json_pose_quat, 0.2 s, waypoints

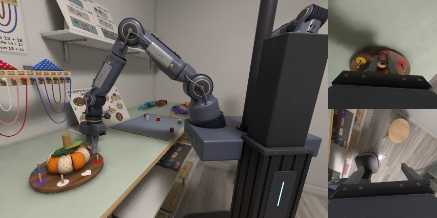R 408 -367 372, 0 0 -100, 0 -100 0, 110. L 57 663 42, -15 9 -98, -53 -85 0, 25. Base. Camera -573 421 378, 97 -12 -23, -11 -99 3
{"right": {"position": [0.408, -0.367, 0.372], "rotation": [0.000, 1.000, 0.000, -0.001], "gripper": 0.110}, "left": {"position": [0.057, 0.663, 0.042], "rotation": [0.025, -0.958, 0.272, 0.086], "gripper": 0.025}, "base": [0.000, 0.000, 0.000]}

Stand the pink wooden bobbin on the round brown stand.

{"right": {"position": [0.408, -0.368, 0.372]}, "left": {"position": [0.057, 0.663, 0.041], "rotation": [0.023, -0.958, 0.273, 0.084], "gripper": 0.039}, "base": [0.000, 0.000, -0.001]}
